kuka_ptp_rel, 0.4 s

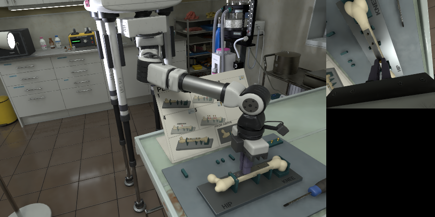R joints 28 95 -99 58 -81 85 -46, 902 5 90, -1 0 -100, 97 -25 0, 7. Torso joints 671. Base. Camera 1256 -398 552, -82 35 -45, 43 90 -7

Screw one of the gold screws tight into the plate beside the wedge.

PTP_REL {A1 -0.02, A2 0.92, A3 -1.78, A4 0.38, A5 1.56, A6 -1.23, A7 48.10}
GRIP(0.0)
